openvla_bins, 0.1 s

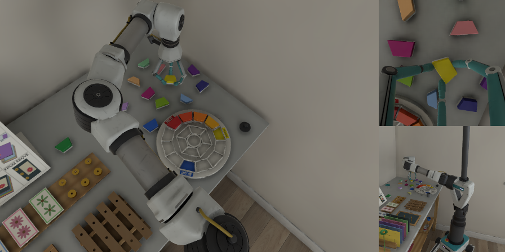R -77 -184 969, -7 46 89, 88 -38 27, 39, tips 0 -23 198, 28 14 200, -20 12 199. Base. Camera 818, 7 -46 -88

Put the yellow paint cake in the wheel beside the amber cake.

139 136 118 130 115 104 35 128 128 128 128 128 128 128 128 128 128 128 128
